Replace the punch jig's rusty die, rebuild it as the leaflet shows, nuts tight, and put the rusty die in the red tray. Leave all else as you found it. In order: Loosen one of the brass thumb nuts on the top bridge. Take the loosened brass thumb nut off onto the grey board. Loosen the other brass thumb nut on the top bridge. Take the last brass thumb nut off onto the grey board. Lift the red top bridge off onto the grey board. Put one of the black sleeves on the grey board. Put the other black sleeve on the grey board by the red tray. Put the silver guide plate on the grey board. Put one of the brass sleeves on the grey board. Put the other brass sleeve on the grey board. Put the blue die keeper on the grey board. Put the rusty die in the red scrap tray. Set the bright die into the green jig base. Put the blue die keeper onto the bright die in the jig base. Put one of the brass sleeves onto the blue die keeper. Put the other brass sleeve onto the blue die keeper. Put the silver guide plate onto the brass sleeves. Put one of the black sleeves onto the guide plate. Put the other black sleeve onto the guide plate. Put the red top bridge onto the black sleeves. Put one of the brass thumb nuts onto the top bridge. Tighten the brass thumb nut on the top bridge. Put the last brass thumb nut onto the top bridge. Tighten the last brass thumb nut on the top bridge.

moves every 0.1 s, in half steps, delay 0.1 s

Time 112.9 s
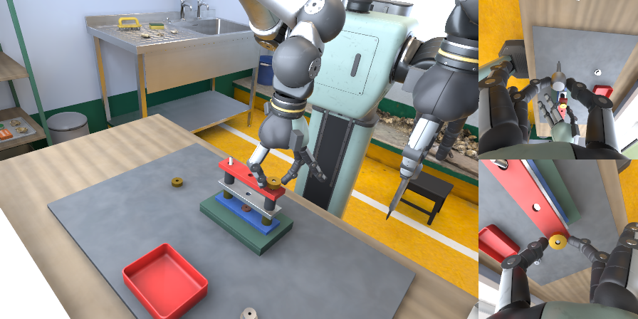C534 R528593374500600500600500501031t500475645i523601630m500523646r477596635e504505445 L574563346500600500433500426020t500520644i523422645m500482646r477422645e640484385

R498498502500616500500i500502498r500504497e506500498
R498498502500614500500r500504497e506498498
R500498504500614500500r500504496e502504496
R500498504500612500500e500506496
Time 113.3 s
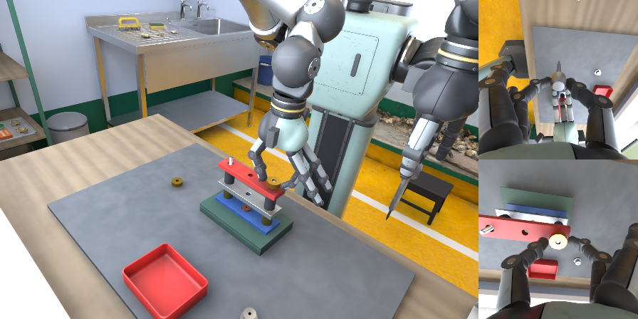C534 R528593374500600500566500425031t500475645i523603629m500523646r477599632e504505445 L574563346500600500433500426020t500520644i523422645m500482646r477422645e640484385

R500498504500616500500r500504496e502504498
R498498504500614502500r500503498e504500500
R498498504498612502500e502506496
R500498502498606500500r500504496
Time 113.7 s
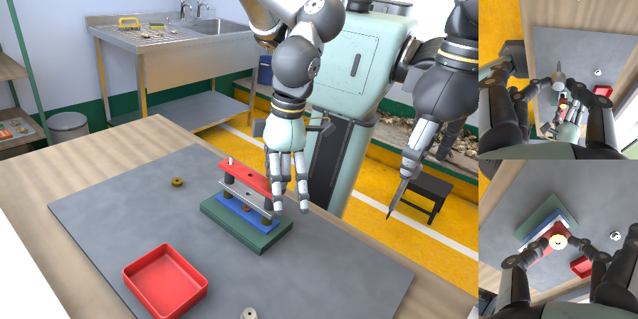C534 R527593374500600500498500400031t500475645i523603629m500523646r477601631e504505445 L574563346500600500433500426020t500520644i523422645m500482646r477422645e640484385

R500500504500568500500r500502498
R498498504500526500500
hold
R500498504
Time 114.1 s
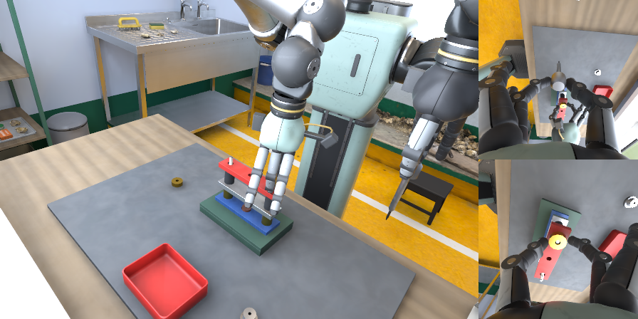C534 R527593374500600500468500405031t500475645i523603629m500523646r477603629e502508444 L574563346500600500433500426020t500520644i523422645m500482646r477422645e640484385

hold
hold
R500498502500496500500t500504499m500497500
Rt500506499m500496500
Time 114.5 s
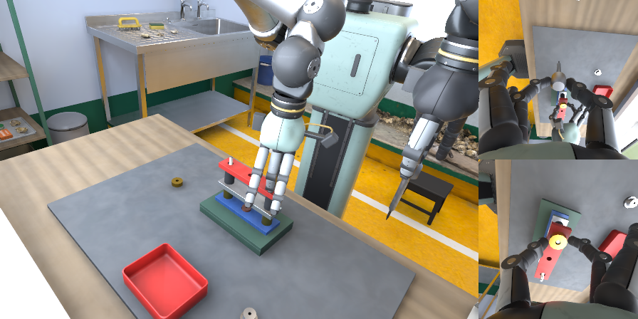C534 R527593374500600500469500405031t500475645i523603629m500523646r477603629e503508444 L574563346500600500433500426020t500520644i523422645m500482646r477422645e640484385

R500498502500496500500m500496500
R498498504500488500500t500500499m500496500
R498498504500450500500t500502499m500498499e510484503
R500500502500408498500t500505499i500497503m500493498r500497503
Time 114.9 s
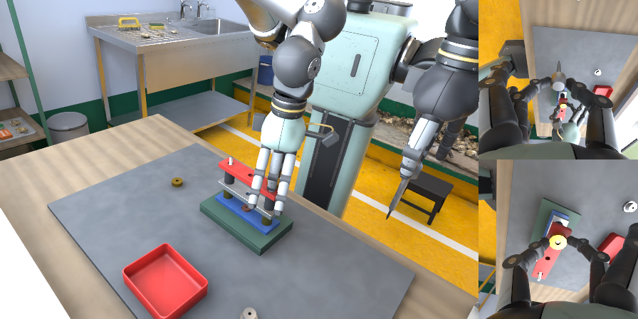C534 R527593374500600500495500400027t500476645i523603629m500520646r477603629e504506444 L574563346500600500433500426020t500520644i523422645m500482646r477422645e640484385

R500498504500388498500t500509498i500494505m500488496r500494505
R500498504500386500500t500510497r500494505e523474509
R500498504500388500500i500494505m500488496r500494505
R500498504500386498500i500494505r500494505
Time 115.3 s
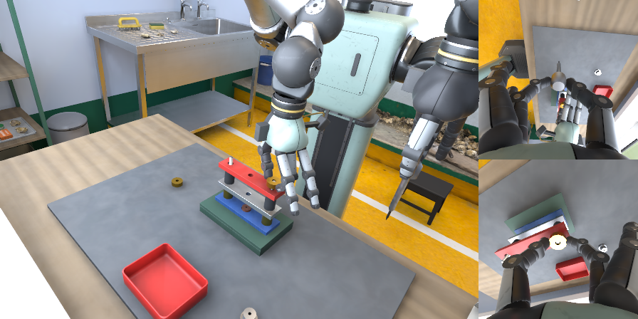C534 R528593374499600500564501423024t500478645i523597634m500520646r477597634e508500446 L574563346500600500433500426020t500520644i523422645m500482646r477422645e640484385

R500500504500384498500i500493505r500494505e525476511
R500500504500384500500i500493505r500493505
R500498504500388500500
R500496504500386498500i500495503e514488503
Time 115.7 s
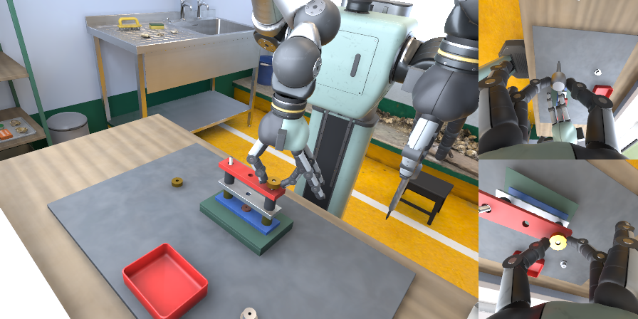C534 R528593374500600500600500509024t500478644i523589640m500520646r477589640e513495449 L574563346500600500433500426020t500520644i523422645m500482646r477422645e640484385

R500496504500384498500r500498501e504496502
R500496504500386498500i500496502r500498501e500502498
R500496504500386498500i500496502r500497502e500504498
R500496504500388500500i500496502r500497502e500504498
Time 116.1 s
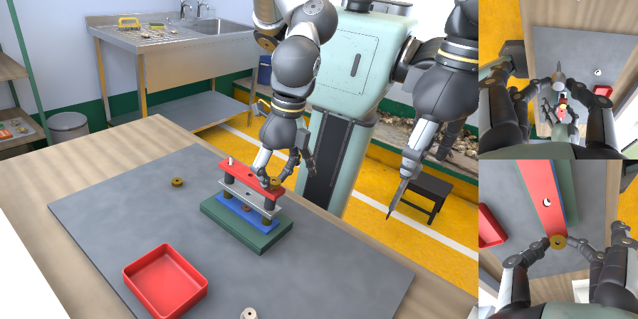C534 R527593374500600500568500574024t500478644i523585642m500520646r477587641e513494449 L574563346500600500433500426020t500520644i523422645m500482646r477422645e640484385

R500496504498386500500e504500498
R500496504500386500500i500496502r500499500e502502498
R500496504500386500500e502504496
R500498504500384498500e502502498
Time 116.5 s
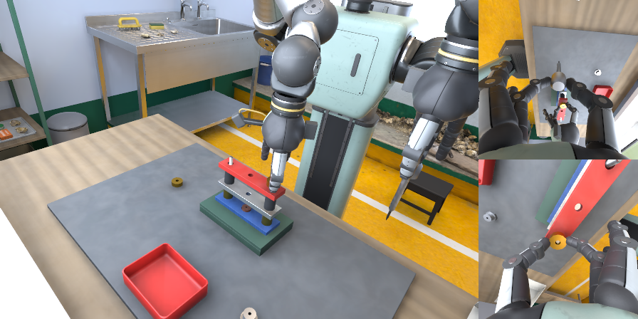C534 R527593374500600500489500599024t500478644i523581644m500520646r477585642e514494449 L574563346500600500433500426020t500520644i523422645m500482646r477422645e640484385

R498496504500384498500i500498501r500497501e504502498
R498498504500386500500r500496502e504502498
R498498502500384500500r500495502e504504496
R500498502500386500500r500495502e502504496
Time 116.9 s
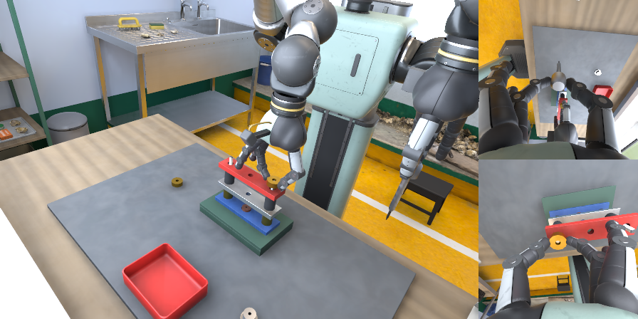C534 R527592374500600500418500557024t500478644i523579645m500520646r477581644e514493449 L574563346500600500433500426020t500520644i523422645m500482646r477422645e640484385

R500498504500384498500e500506496
R500498504500386498500e500504496
R498498502500386498500
R498498502500394500500
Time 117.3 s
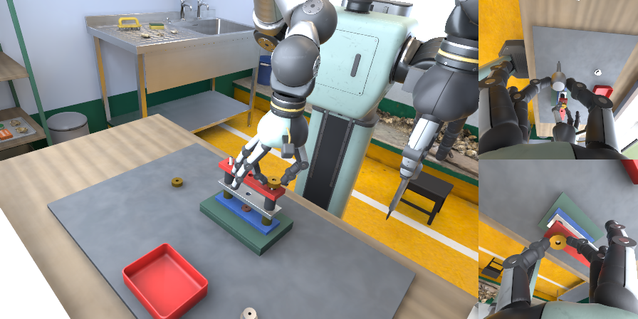C534 R527593374500600500406500465024t500478644i523579645m500520646r477578645e515493449 L574563346500600500433500426020t500520644i523422645m500482646r477422645e640484385

R500494504498432500500
R500492504498476500500
Rt500507498i500499500m500489496
Rt500504499i500500499m500493498r500501500
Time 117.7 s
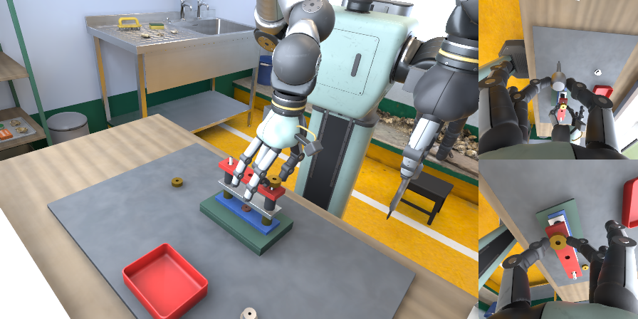C534 R527592374500600500415499447024t500478644i523579645m500520646r477578645e517491451 L574563346500600500433500426020t500520644i523422645m500482646r477422645e640484385

Ri500504498m500495499r500504498
Ri500507497r500507497
R500494504500502500500t500504499i500507497r500507496
R498478506500508500500i500505497m500494498r500506497
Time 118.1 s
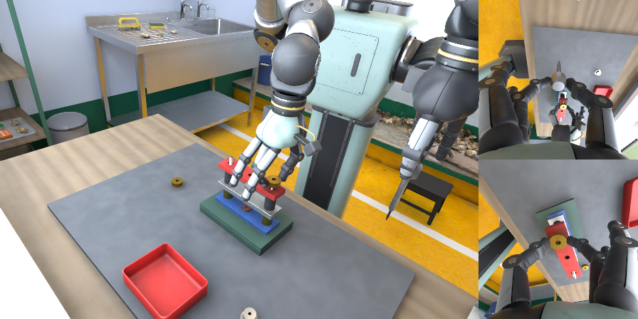C534 R527592374500600500415500448025t500478645i523584642m500521647r477584642e517491451 L574563346500600500433500426020t500520644i523422645m500482646r477422645e640484385

R497462510500520500500
R492462532500544500500
R485472557500568500500
R478490581500590500500m500492497
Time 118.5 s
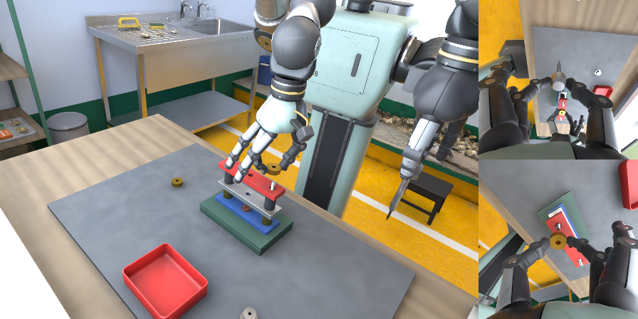C534 R526585380500600500403500476025t500478645i523587640m500520647r477587640e512487456 L574563346500600500433500426020t500520644i523422645m500482646r477422645e640484385

R473506594500604500500t500505499i500498501m500491497r500498501
R471522598500610500500t500506499i500496502m500490497r500496502
R473532596500612500500t500508498i500494503m500489496r500494503
R477540589502612500500i500494503m500488496r500494503
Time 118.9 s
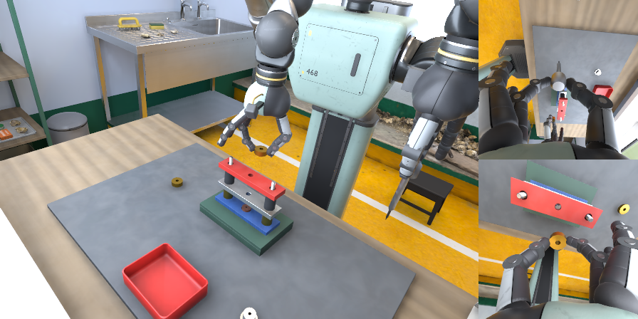C534 R520589400500600499416501554024t500478645i523584642m500520646r477584642e492488467 L574563346500600500433500426020t500520644i523422645m500482646r477422645e640484385

R479548585502612500500t500509497i500495503r500495503
R478560581500612502500r500496502
R480568575500614502500i500497501e441548517
R483576563500612500500e450552507
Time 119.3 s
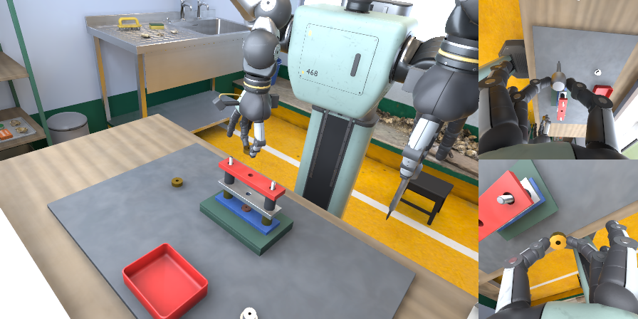C534 R515602417500600499483501599024t500478645i523579645m500520646r477579645e477497473 L574563346500600500433500426020t500520644i523422645m500482646r477422645e640484385

R487586553500614500500e456562494
R492590536500610500500e465568480
R495586522500598500500e475566473
R499564510500562500500e487550477
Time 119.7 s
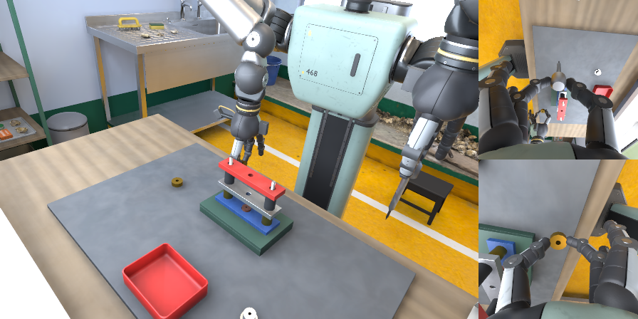C534 R513623425500600500564500577024t500478645i523577645m500520646r477578645e469511470 L574563346500600500433500426020t500520644i523422645m500482646r477422645e640484385

R502540504500524500500e495530484
R502516504
R502502504500500500500
R500498502
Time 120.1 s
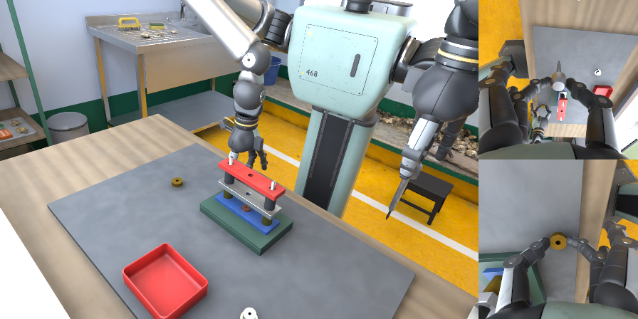C534 R513627425500600500568500573024t500478645i523577645m500520646r477578645e469515468 L574563346500600500433500426020t500520644i523422645m500482646r477422645e640485385

hold
hold
hold
Rt500504499m500493498
Rt500501500m500499500
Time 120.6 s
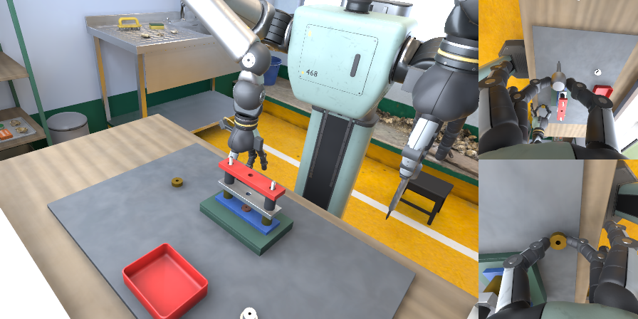C534 R513627425500600500568500573024t500478645i523577645m500520646r477578645e469515468 L574563346500600500433500426020t500520644i523422645m500482646r477422645e640485385

Rt500499500m500501500
hold
Rt500499500m500501500
R500494502t500499500i500502499r500502499
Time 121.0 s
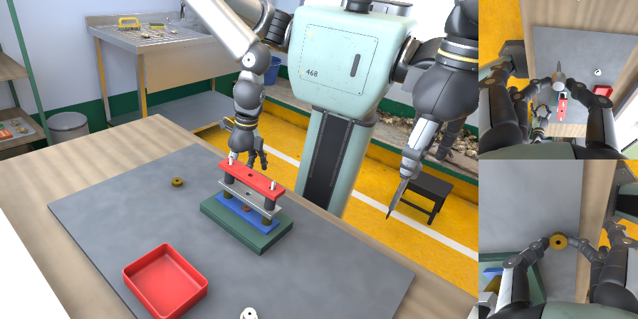C534 R513627425500600500568500573028t500477645i523577645m500522647r477578645e469515468 L574563346500600500433500426020t500520644i523422645m500482646r477422645e640485385

R500472502t500495500i500505498m500505500r500504498
R500444500t500491500i500514493m500508500r500513493
R500418494t500489500i500515492m500511500r500514492
R501402488i500513492r500513492e516444529
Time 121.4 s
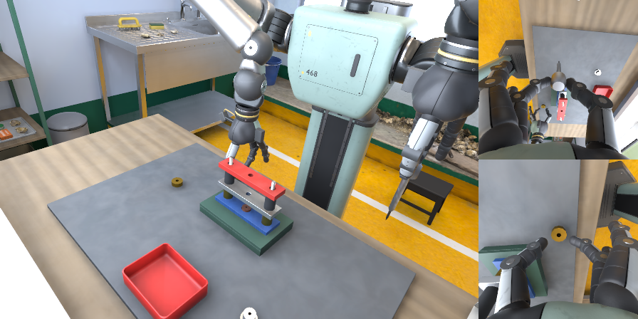C534 R513616424500600500568500573041t500470645i523589640m500529647r477588640e469509472 L574563346500600500433500426020t500520644i523422645m500482646r477422645e640485385

R503398476i500512491r500513491e523442523
R504402462i500510493r500510492e531450508
R505414446e538462492
R506422432t500499500e545468476
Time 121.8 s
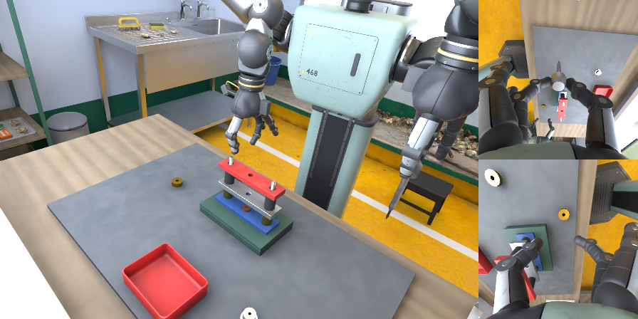C534 R514593414500600500568500573051t500465645i523602630m500534647r477601630e476497475 L574563346500600500433500426020t500520644i523422645m500482646r477422645e640484385

R508440419i500501499r500502498e552478457
R509454409e559488443
R511478403e562502432
R509496403
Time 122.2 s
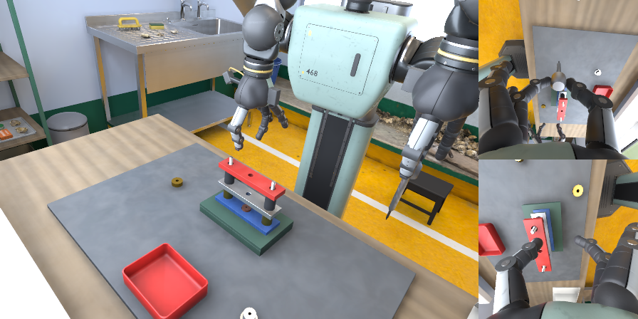C534 R516586394500600501568500573051t500465645i523601631m500534647r477602629e487494464 L574563346500600500433500426020t500520644i523422645m500482646r477422645e640484385

R506514426
R504522456
R501516482
hold
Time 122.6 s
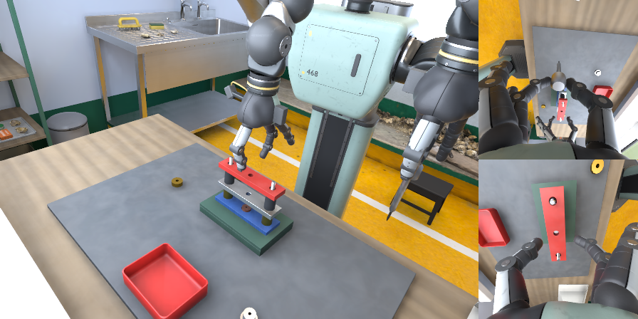C534 R517589385500600500568500573051t500465645i523601631m500534647r477602629e494498455 L574563346500600500433500426020t500520644i523422645m500482646r477422645e640484385

hold
Lt500488496m500520491
R500502502t500502500m500498500
R500518500t500505500m500495500
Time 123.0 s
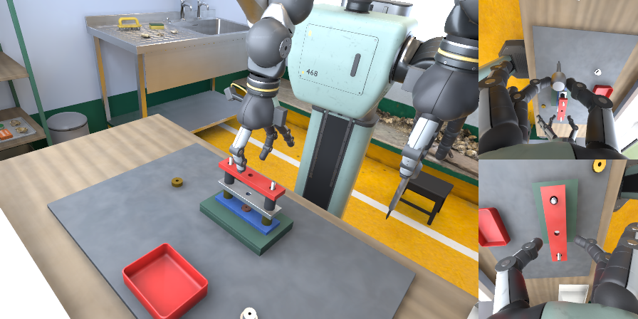C534 R517589385500600500568500574051t500465645i523601631m500533647r477602629e494498455 L574563346500600500433500426020t500520645i523422645m500483646r477422645e640484385

R498536500
R498540502t500505500m500495500
R498532504t500505500m500495500
R500516504t500505500m500495500
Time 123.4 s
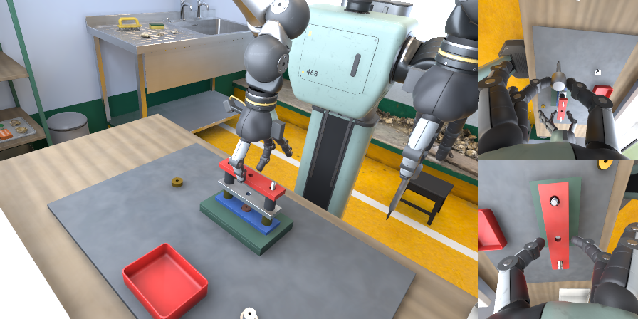C534 R516597384500600500568500574040t500470645i523601631m500528647r477602629e493502453 L574563346500600500433500426020t500521645i523422645m500483646r477422645e640484385

R500504504t500506500m500495500
Rt500506500m500494500
Rt500505499i500501499m500493498r500499501
Rt500512496i500499501m500481493r500497503
Rt500520492i500496504m500470487r500494505
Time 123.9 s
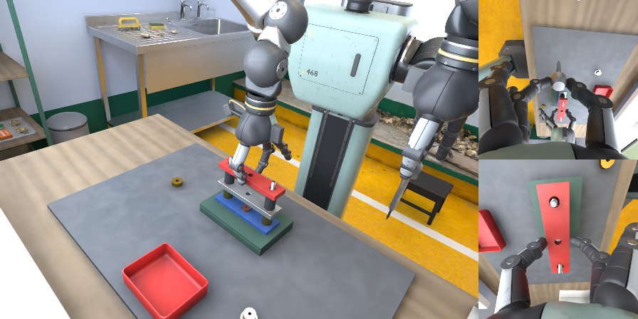C534 R516598384500600500568500573034t500473646i523601631m500525647r477602629e492503453 L574563346500600500433500426020t500521645i523422645m500483646r477422645e640484385

R500496504t500522491i500493506m500469486r500494505
R500476504t500522492i500492506m500468486r500494505
R498454504r500494505
R496434502i500494504r500493505
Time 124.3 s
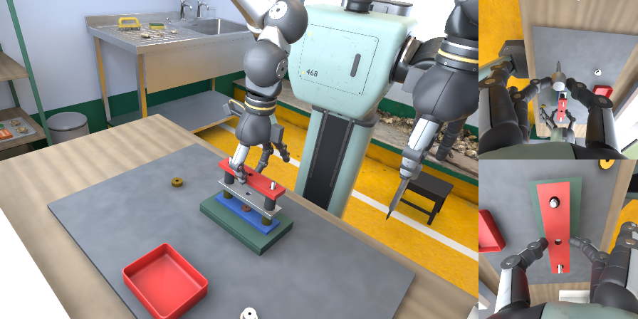C534 R516595384500600500568500574032t500475645i523594637m500524646r477596635e493501454 L574563346500600500433500426020t500521645i523422645m500483646r477422645e640484385

R488426503i500494504r500493504
R468438502i500494504r500493504
R442460503i500495503r500493504e501484514
R414482503r500493504e491494513
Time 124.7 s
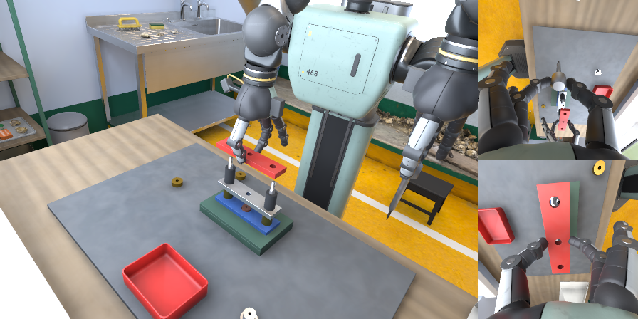C534 R512583384500600500568500574032t500475645i523587641m500524646r477588640e494495458 L574563346500600500433500426020t500521645i523422645m500483646r477422645e640484385

R400498501i500498501r500493504e482506507
R394512502i500498501r500494503e478516501
R396520502e478522497
R398530502
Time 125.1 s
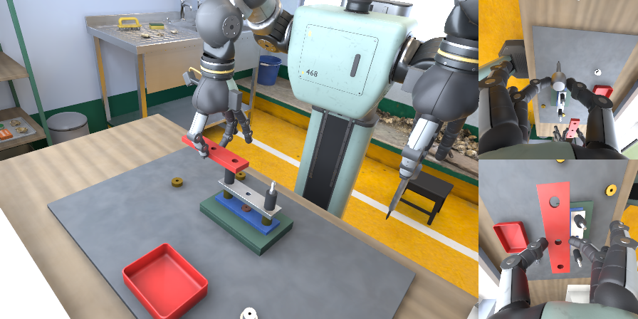C534 R490584384500600500568500574032t500475645i523584643m500524646r477580644e489497460 L574563346500600500433500426020t500521645i523422645m500483646r477422645e640485385

R402536501i500498501r500498501e469544486
R404546503e469550484
R410552503e473556481
R414560503500502500500e477564477
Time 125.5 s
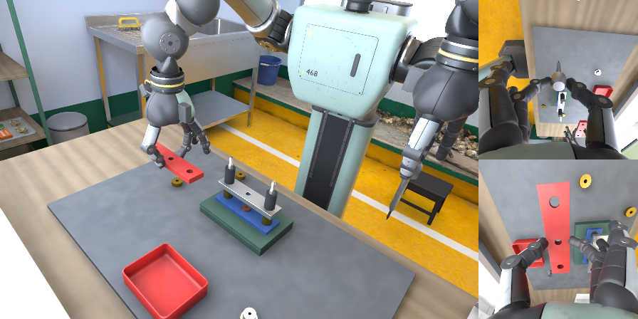C534 R466595384500600500568500574032t500475645i523582643m500524646r477578645e482507458 L574563346500600500433500426020t500521645i523422645m500483646r477422645e640484385

R422566502i500498501e479570475
R430576502e481576475
R442584503e485582475
R462586502e491576478
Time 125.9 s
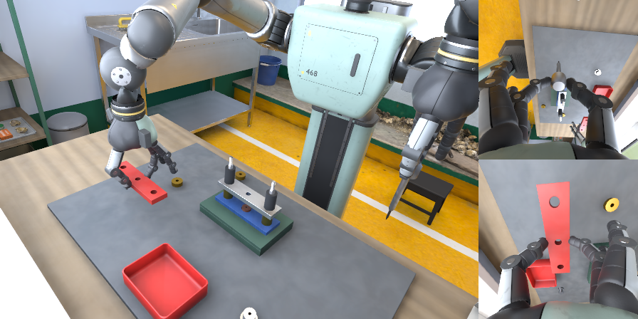C534 R451612384501600500568499573032t500475645i523581644m500524646r477578645e477523453 L574563346500600500433500426020t500521645i523422645m500483646r477422645e640484385

R480584503e495568482
R492562502e497558486
R500534502
R502512504
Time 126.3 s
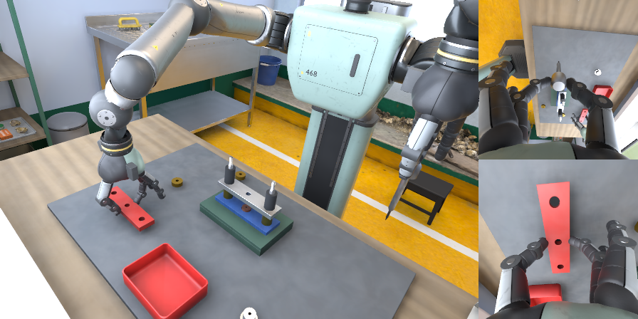C534 R447626384500600500568500573032t500475645i523581644m500524646r477578645e475534452 L574563346500600500433500426020t500521645i523422645m500483646r477422645e640484385

hold
hold
hold
R502500504t500511497m500483495
Rt500499500m500499500
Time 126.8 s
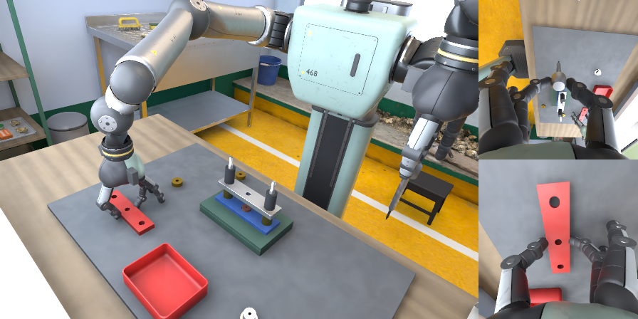C534 R447627384500600500568500573032t500475645i523581644m500524647r477578645e475534452 L574563346500600500433500426020t500521645i523422645m500483646r477422645e640484385

Rm500501500
hold
R502502504t500499500m500501500
R502498504
R504474504t500495500i500501499m500505500r500502499
R506446504t500493500i500511493m500507500r500513493
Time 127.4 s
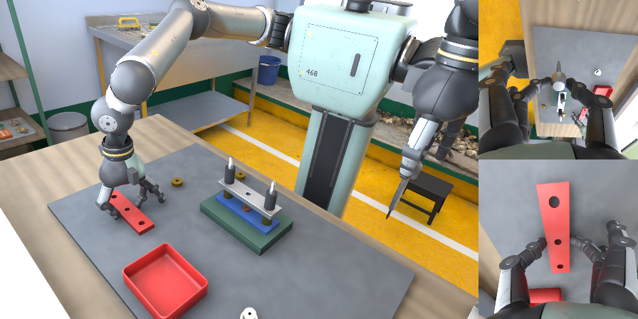C534 R447627384500600500568500573037t500472645i523581644m500526647r477578645e475533452 L574563346500600500433500426020t500521645i523422645m500483646r477422645e640484385

R518420507i500514492m500505500r500516491
R535408512t500497500i500513492r500516491
R551406515i500512491r500513491
R563416517i500506495r500510492e509436522
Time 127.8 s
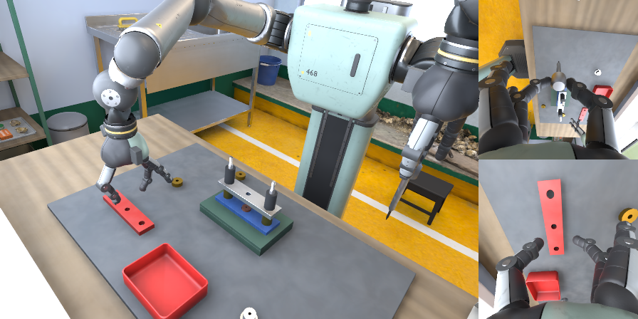C534 R453610385500600500568500573048t500466645i523595636m500532647r477594637e475521457 L574563346500600500433500426020t500521645i523422645m500483646r477422645e640484385

R575428518e511438521
R583438519i500503497e515440521
R589448521i500504497r500504496e515450519
R595454523r500504496e519454517
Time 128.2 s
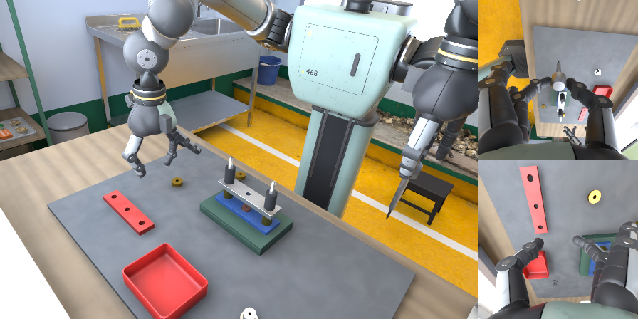C534 R469595388500600500568500573048t500466645i523596635m500532647r477599632e477508463 L574563346500600500433500426020t500521645i523422645m500483646r477422645e640484385

R597464523i500503497e521460513
R599470523i500504496r500503498e520468507
R599480523e516478501
R595490521i500506495r500504496e524476499
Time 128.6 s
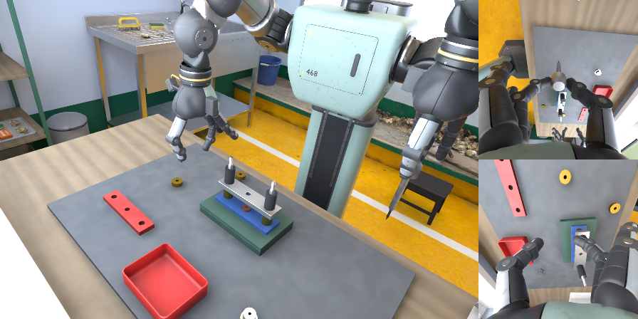C534 R493588393500600500568500573048t500466645i523597634m500532647r477601631e481500466 L574563346500600500433500426020t500521645i523422645m500483646r477422645e640484385

R575502518r500502498e520484495
R551510513
R525508509
hold
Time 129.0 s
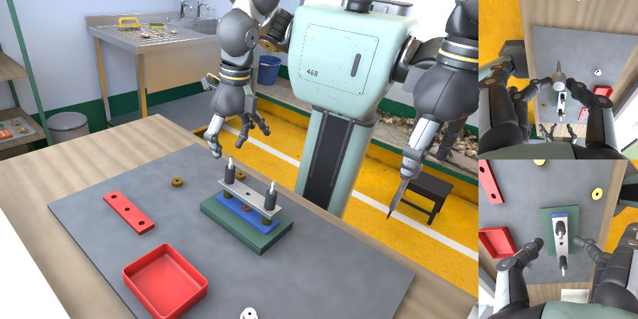C534 R505589395500600500568500573048t500466645i523602630m500532647r477603629e483498465 L574563346500600500433500426020t500521645i523422645m500483646r477422645e640484385

hold
R500498502
R502502502t500502500m500498500
R502516502t500505500m500495500
